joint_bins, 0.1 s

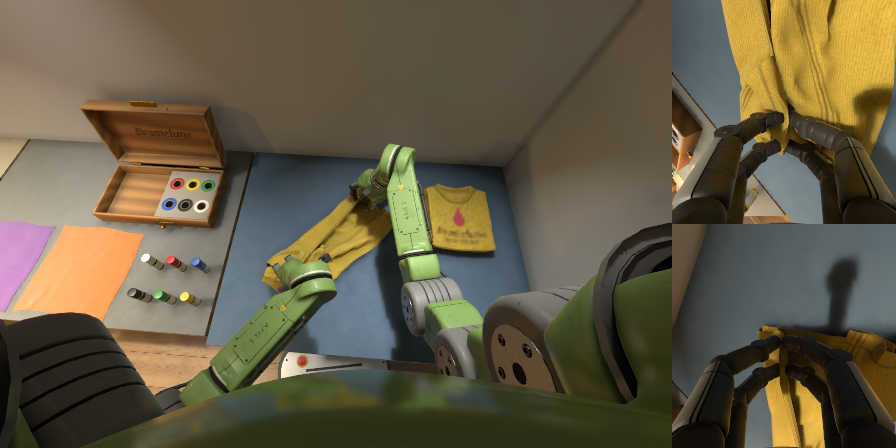R joints -2 0 24 79 158 106 -68, 556 -133 30, 27 20 -94, -75 -57 -33, 0, tips 18 -10 144, 18 5 143, -18 7 143, -18 -9 144. L joints -48 -49 55 89 9 -113 115, 332 96 35, 37 29 -88, -75 -46 -47, 0, tips 18 9 144, 18 -7 144, -18 -8 144, -18 7 143. Torso joints 732. Base. Head -6 63. Camera 95 -6 778, 45 -5 -89, -10 -100 0

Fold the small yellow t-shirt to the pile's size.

126 129 127 127 126 127 131 0 128 128 128 128 128 128 128 128 128 128 128 128 129 129 127 127 127 129 127 0 128 128 128 128 128 128 128 128 128 128 128 128 128 128 128 128 128 128
